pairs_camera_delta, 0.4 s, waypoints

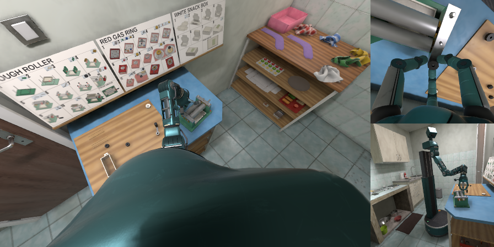R -22 -85 836, 1 47 88, -82 50 -26, 24, tips 0 -20 151, 18 10 152, -18 10 152. Base. Camera 812, 0 -47 -88

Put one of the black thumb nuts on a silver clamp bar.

position x=-1 y=-3 z=-6 rotation rx=+0.0 ry=-0.1 rz=-0.1 grip=+7 thumb thumb_x=+0 thumb_y=-5 thumb_z=+1 index index_x=+3 index_y=+1 index_z=-1 middle middle_x=-2 middle_y=+2 middle_z=+0 | base forward=+0 left=+0 turn_left=+0.0
